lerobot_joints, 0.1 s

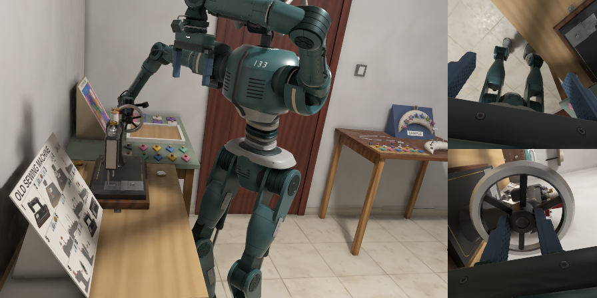R joints 34 93 -107 68 27 99 -64, 225 -509 206, 51 86 -9, 3 8 100, 31. L joints 126 20 -98 90 -56 95 -111, 414 43 486, 0 0 -100, 0 -100 0, 110. Torso joints 455. Base. Camera 1144 810 641, -73 -61 -32, -67 73 13
{"right_j1.pos": 34.1, "right_j2.pos": 93.3, "right_j3.pos": -107.2, "right_j4.pos": 67.6, "right_j5.pos": 26.9, "right_j6.pos": 99.4, "right_j7.pos": -64.2, "right_grip.pos": 28, "left_j1.pos": 126.4, "left_j2.pos": 19.9, "left_j3.pos": -97.8, "left_j4.pos": 89.6, "left_j5.pos": -56.0, "left_j6.pos": 95.4, "left_j7.pos": -111.1, "left_grip.pos": 100, "t1.pos": 454.9, "forward.pos": 0.0, "left.pos": 0.0, "turn_left.pos": 0.0}

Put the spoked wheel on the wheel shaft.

{"right_j1.pos": 34.0, "right_j2.pos": 87.6, "right_j3.pos": -106.9, "right_j4.pos": 60.6, "right_j5.pos": 33.8, "right_j6.pos": 103.0, "right_j7.pos": -60.8, "right_grip.pos": 18, "left_j1.pos": 126.4, "left_j2.pos": 20.1, "left_j3.pos": -97.8, "left_j4.pos": 89.8, "left_j5.pos": -56.0, "left_j6.pos": 95.4, "left_j7.pos": -111.0, "left_grip.pos": 100, "t1.pos": 455.2, "forward.pos": 0.1, "left.pos": 0.1, "turn_left.pos": 0.0}
